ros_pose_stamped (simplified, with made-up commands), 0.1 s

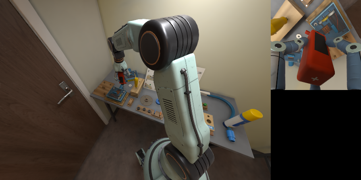R 528 45 218, 1 0 -100, 51 86 0, 42, tips 0 -25 145, 22 19 146, -29 13 146. Base. Camera 41 176 690, 56 -28 -78, -45 -89 0
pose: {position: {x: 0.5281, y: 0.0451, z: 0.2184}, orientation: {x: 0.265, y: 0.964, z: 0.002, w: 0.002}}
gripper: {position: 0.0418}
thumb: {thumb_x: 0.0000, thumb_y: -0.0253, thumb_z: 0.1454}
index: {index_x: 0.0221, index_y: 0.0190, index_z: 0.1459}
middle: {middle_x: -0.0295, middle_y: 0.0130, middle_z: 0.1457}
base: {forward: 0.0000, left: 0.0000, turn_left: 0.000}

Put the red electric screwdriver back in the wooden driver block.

pose: {position: {x: 0.5272, y: 0.0456, z: 0.2214}, orientation: {x: 0.184, y: 0.983, z: 0.002, w: 0.002}}
gripper: {position: 0.0268}
thumb: {thumb_x: 0.0010, thumb_y: -0.0139, thumb_z: 0.1411}
index: {index_x: -0.0099, index_y: 0.0060, index_z: 0.1279}
middle: {middle_x: 0.0025, middle_y: 0.0020, middle_z: 0.1307}
base: {forward: 0.0001, left: 0.0002, turn_left: 0.000}
